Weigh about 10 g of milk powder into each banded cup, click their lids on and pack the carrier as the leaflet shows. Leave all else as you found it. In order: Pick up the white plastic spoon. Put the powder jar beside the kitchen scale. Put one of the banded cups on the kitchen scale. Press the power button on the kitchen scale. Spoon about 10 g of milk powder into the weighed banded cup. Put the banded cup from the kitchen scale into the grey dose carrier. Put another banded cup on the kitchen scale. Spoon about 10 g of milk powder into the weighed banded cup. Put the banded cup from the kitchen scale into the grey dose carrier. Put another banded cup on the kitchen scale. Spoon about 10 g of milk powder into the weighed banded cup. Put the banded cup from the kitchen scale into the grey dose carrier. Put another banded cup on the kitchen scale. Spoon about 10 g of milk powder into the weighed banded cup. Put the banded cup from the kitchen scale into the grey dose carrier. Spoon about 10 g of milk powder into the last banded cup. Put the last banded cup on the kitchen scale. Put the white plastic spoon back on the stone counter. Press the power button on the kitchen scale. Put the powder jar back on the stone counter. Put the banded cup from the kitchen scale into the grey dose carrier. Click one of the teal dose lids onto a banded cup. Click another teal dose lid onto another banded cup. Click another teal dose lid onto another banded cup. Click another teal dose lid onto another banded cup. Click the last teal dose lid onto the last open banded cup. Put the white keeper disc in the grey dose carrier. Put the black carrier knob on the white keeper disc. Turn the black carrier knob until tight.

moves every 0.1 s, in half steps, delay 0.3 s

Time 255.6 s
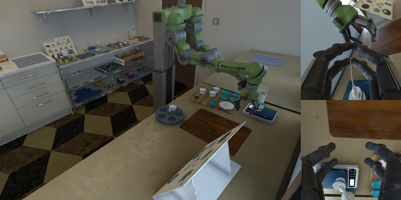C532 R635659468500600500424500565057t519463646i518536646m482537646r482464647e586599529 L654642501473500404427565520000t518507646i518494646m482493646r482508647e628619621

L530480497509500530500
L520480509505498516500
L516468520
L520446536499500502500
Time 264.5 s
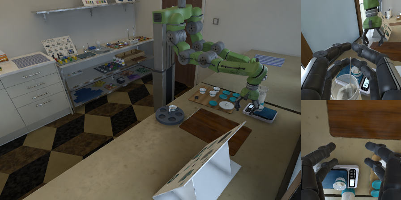C532 R635659468500600500424500565057t519463646i518536646m482537646r482464647e586599529 L680638524474500403406523525000t518507646i518494646m482493646r482508647e640615631

L482510509489500458500
L477506511489500458500
L473494512489500458500
L468484513490500461500
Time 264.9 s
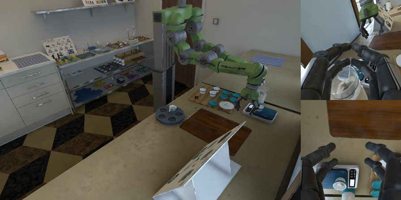C532 R635659468500600500424500565057t519463646i518536646m482537646r482464647e586599529 L679644524474500404414546523000t518507646i518494646m482493646r482508647e638620632

L466480514489500463500
L463486515489500458500
L460500518487500451500
L462502519485500449500
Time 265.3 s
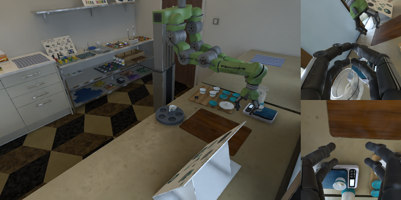C532 R635659468500600500424500565057t519463646i518536646m482537646r482464647e586599529 L673643526474500403432571518000t518507646i518494646m482493646r482508647e631624637

L465488518485502449500
L463476498488502460500
L452474467492500478500
L446490440498500493500
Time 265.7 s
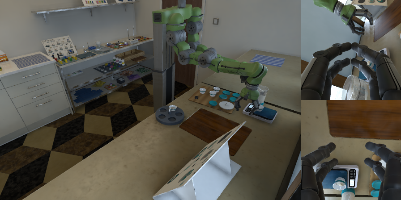C532 R635659468500600500424500565057t519463646i518536646m482537646r482464647e586599529 L665642529474500403462592510000t518507646i518494645m482493646r482508647e623629642

L447512425501500503500
L454538423501500504500
L460560432500500506500
L470564444501500509500
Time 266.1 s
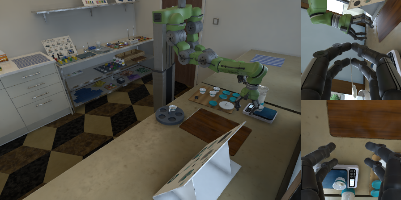C532 R635659468500600500424500565057t519463646i518536646m482537646r482464647e586599529 L654639520474500403476597506000t518507646i518494646m482493646r482508647e620629638

L477556454504498512500
L489530471507498517500
L502496488508500526500
L513472498509500535500
